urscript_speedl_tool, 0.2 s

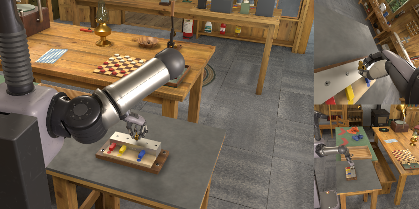R -53 734 1055, 0 100 0, 99 0 17, 11, tips 13 27 104, 19 51 105, 6 50 105, -8 36 47. Base. Camera 816, 2 49 87, 100 -3 0

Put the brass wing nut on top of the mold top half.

speedl(in_tool([-0.001, -0.001, 0.025, 0.00, 0.00, 0.00]), a=5)
rq_move(255)
set_thumb([0.000, 0.000, 0.000])
set_index([0.000, 0.000, 0.000])
set_middle([0.000, 0.000, 0.000])
set_ring([0.000, 0.000, 0.000])
set_base([0.000, 0.000, 0.00])
